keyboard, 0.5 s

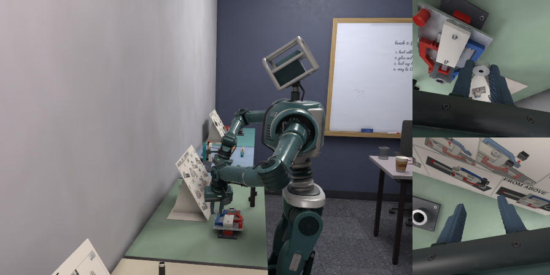R 58 577 1840, -28 96 -3, -39 -8 92, 49. L 49 595 1476, -5 91 41, -99 0 -12, 25. Base. Camera 703, 0 19 98, 100 -1 0

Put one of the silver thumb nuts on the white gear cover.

L> d40 f15 s6 e12 x25
